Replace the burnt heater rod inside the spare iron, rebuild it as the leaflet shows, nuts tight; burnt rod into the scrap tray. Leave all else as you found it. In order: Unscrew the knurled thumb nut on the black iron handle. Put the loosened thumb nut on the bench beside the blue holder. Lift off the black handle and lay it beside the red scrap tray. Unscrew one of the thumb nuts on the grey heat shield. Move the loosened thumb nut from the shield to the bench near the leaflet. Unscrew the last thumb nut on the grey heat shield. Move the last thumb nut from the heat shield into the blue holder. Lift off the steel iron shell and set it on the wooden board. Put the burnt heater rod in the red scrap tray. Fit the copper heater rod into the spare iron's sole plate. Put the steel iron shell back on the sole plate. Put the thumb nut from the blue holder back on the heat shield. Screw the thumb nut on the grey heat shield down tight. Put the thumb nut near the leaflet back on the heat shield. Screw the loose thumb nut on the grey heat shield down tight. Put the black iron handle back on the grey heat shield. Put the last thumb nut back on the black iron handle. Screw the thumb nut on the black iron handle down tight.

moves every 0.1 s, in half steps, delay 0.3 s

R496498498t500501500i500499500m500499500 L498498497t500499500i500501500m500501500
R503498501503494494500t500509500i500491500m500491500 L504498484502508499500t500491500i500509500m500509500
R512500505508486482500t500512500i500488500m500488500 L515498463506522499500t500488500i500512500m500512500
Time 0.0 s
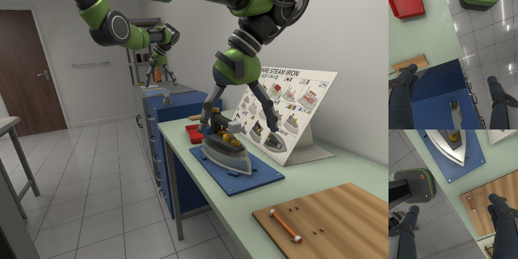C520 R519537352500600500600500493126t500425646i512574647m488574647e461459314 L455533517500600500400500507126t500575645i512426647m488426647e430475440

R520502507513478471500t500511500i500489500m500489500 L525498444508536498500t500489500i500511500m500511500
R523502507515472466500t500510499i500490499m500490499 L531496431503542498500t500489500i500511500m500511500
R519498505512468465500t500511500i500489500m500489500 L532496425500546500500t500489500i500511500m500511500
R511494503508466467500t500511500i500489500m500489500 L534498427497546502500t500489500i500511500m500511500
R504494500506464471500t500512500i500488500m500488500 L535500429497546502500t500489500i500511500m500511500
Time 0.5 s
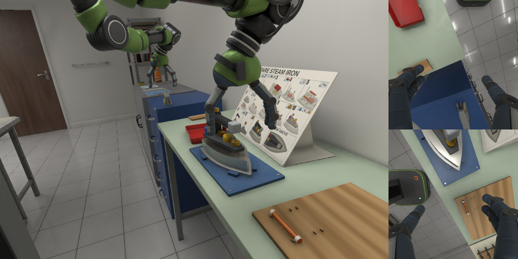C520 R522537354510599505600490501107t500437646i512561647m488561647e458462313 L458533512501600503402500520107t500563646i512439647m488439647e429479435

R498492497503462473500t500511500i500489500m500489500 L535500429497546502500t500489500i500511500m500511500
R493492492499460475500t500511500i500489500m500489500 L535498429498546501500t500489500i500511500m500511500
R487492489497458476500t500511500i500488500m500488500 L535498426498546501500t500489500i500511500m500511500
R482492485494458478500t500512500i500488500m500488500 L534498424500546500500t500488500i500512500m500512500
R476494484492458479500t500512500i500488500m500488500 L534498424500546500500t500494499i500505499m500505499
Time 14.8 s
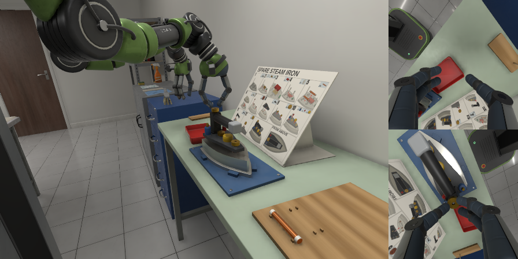C520 R514540420500600500401500512012t500486645i512514647m488515646e452487347 L487542479500600500553500585045t500532646i512470647m488470647e402494423

R499498498500572500500t500510495i500492496m500493497
R499498498500572500500t500499500i500499500m500499500
R499502498500560500500t500497501i500502501m500500501
R498510497500538500500
R498514497498492501500i500502501
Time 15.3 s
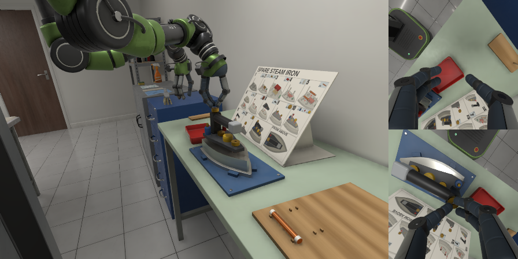C520 R514540420500600500420500560000t500492644i512508646m488510646e456482355 L487542479500600500553500585045t500532646i512470647m488470647e401494423

R498512497500436500500
R498510497500390500500t500499501 L498498497
R499510494500364500500
R499510494500354500500
R499510494499352498500
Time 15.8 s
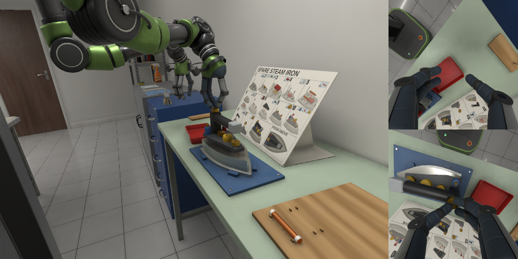C520 R514541420500600500429500571002t500490645i512509646m488509646e457480358 L486542479500600500553500585045t500532646i512470647m488470647e401494423

R499510494499354498500
R499510494501356497500
R500506496501378497500t500498502i500501501
R501496495502420496500
R501492495502482499500t500497502
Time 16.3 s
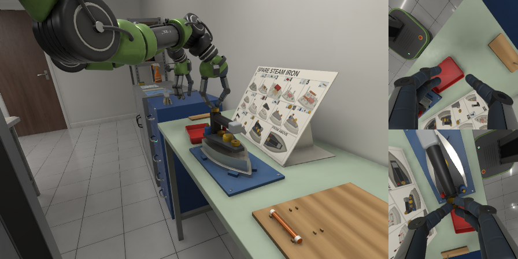C520 R514541420499600499405499470002t500490645i512509646m488509646e450489342 L486542479500600500553500585045t500532646i512470647m488470647e402494423

R500492496502550499500
R499494498500602500500
R498496501499630498500t500500499i500499499
R500496500501642497500t500501499
R500496500501646497500
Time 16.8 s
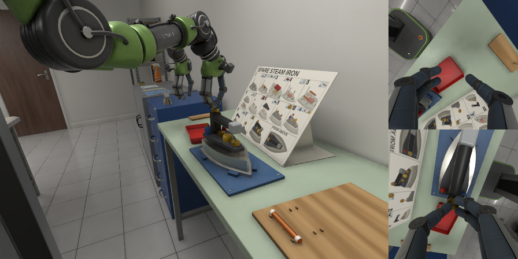C520 R514540419499600500415499447005t500488647i512510647m488510647e450489340 L487542479500600500553500585045t500532646i512470647m488470647e401494423

R502496499501646497500
R502496499499646498500
R502500499497626499500
R499508498497582499500
R499512498497518499500
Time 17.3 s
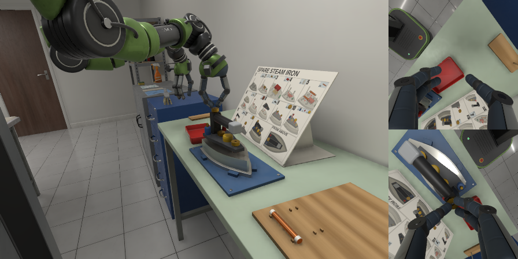C520 R513540420499600501406499534004t500489646i512509646m488510647e453485350 L486542479500600500553500585045t500532646i512470647m488470647e401494422

R498512497498448501500
R496510498500396500500
R498510497501366502500
R498510497500354500500
R498510497500352500500
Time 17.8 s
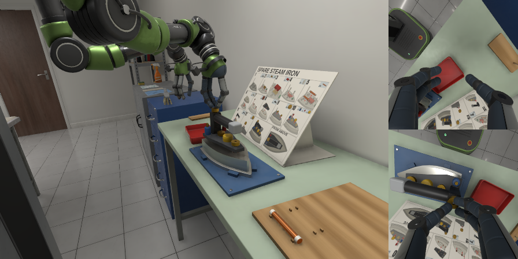C520 R514541420500600500425500566003t500490645i512509646m488509647e456482356 L486542479500600500553500585045t500532646i512470647m488470647e401494422

R497510495500352500500
R497510495502354499500
R497506495502374499500
R500498496503416498500m500501500
R500492496t500499501
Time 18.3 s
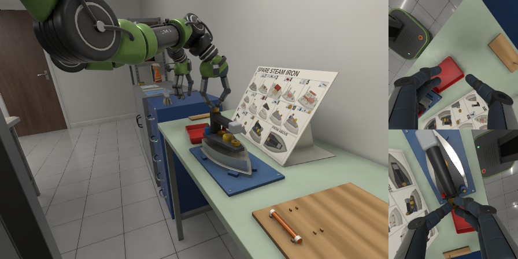C520 R514541420499600499404499472002t500490645i512509646m488509646e450489342 L486542479500600500553500585045t500532646i512470647m488470647e402494423

R498492497502484499500
hold
hold
hold
hold
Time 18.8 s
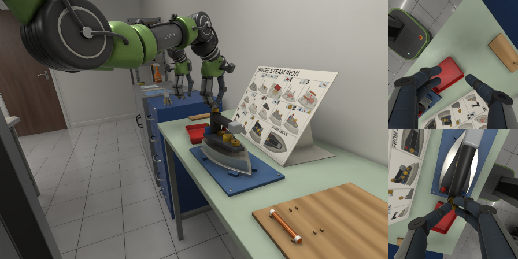C520 R514540420500600500427500432004t500489646i512509646m488510646e450490338 L487542479500600500553500585045t500532646i512470647m488470647e401494423

R499498498500546500500
R499498498500592500500
R500498500500628500500
R500498500499640498500
R501496502500646496500
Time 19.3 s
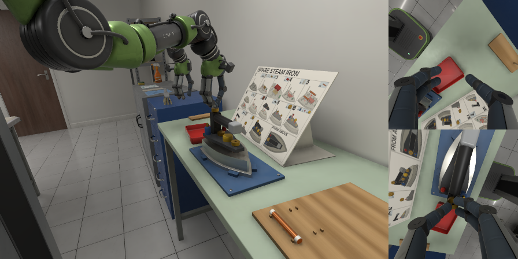C520 R514540419499600500420499441004t500489646i512509646m488510646e449490338 L486542479500600500553500585045t500532646i512470647m488470647e401494422

R500496500498646497500
R502496499498646497500
R501498497499638498500
R501506497497600499500
R500514496497548499500
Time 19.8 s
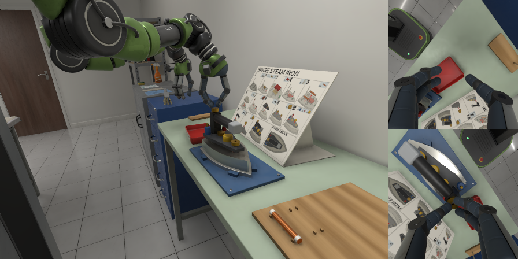C520 R514540420499600501406499535004t500489646i512509646m488510647e453486349 L486542479500600500553500585045t500532646i512470647m488470647e401494422

R498514497498476501500
R497510495500416500500
R497508495500376500500t500501499i500501501
R497508495500358500500
R499508494500352500500
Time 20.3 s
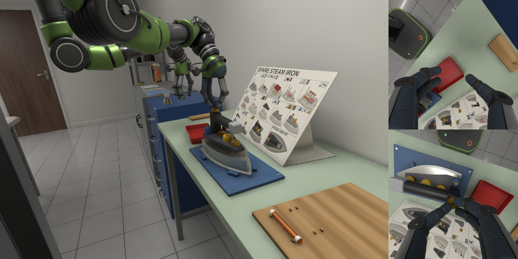C520 R514541420500600500429500571004t500488646i512509646m488510646e458480358 L486542479500600500553500585045t500532646i512470647m488470647e401494422

R499508494499352498500i500502502
R499508494501354497500t500504498i500499500m500497499
R500506493501360497500t500509496i500495498m500493497
R501500495502398496500t500515493i500491496m500490495
R501492495502446496500t500518491i500489495m500487494
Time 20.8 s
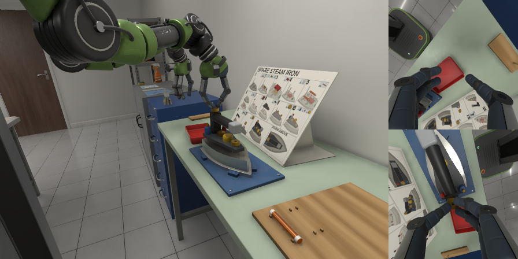C520 R514541420499600500402498480004t500488645i512509646m488510646e451487345 L486542479500600500553500585045t500532646i512470647m488470647e402494423

R501488495501518497500t500518491i500491496m500485494
R500488493502578499500i500496498m500485494
R500490496502620499500t500516493i500498500m500485494
R498494497501638497500t500493504i500509505m500506503
R501496502501644497500m500507503
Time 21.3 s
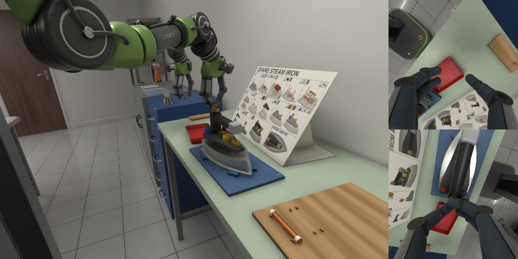C520 R514540420499600499415499447000t500496642i512501642m488504644e450490340 L487542479500600500553500585045t500532646i512470647m488470647e401494423

R503498501498646497500
R503498501499646498500i500503501
R502498499497642499500
R501504497497604499500
R498510497497554499500
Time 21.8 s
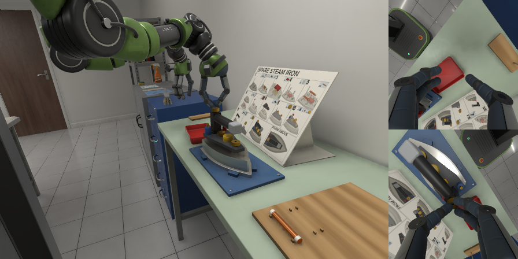C520 R514540420499600501406499533002t500490646i512509647m488509647e453486349 L486542479500600500553500585045t500532646i512470647m488470647e401494422

R498512497497482499500
R496510498500420500500
R496510498501378502500
R497510495500358500500
R498510497500352500500
